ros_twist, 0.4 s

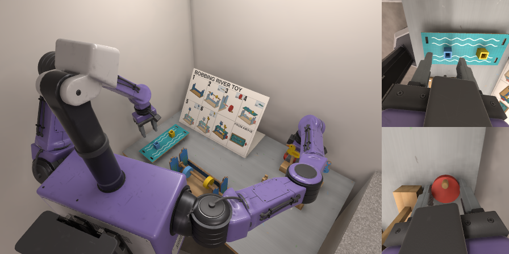R 609 -448 18, 3 17 -99, 98 -20 0, 52. L 458 177 135, 0 0 -100, 85 -53 0, 50. Base. Camera -171 -330 898, 65 30 -70, 36 -93 -7

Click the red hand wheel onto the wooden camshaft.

right_twist: {linear: {x: -0.002, y: -0.013, z: 0.074}, angular: {x: 0.00, y: 0.00, z: 0.00}}
right_gripper: {position: 0.042}
left_twist: {linear: {x: 0.000, y: 0.000, z: 0.000}, angular: {x: 0.00, y: 0.00, z: 0.00}}
left_gripper: {position: 0.050}
cmd_vel: {linear: {x: 0.000, y: 0.000}, angular: {z: 0.000}}
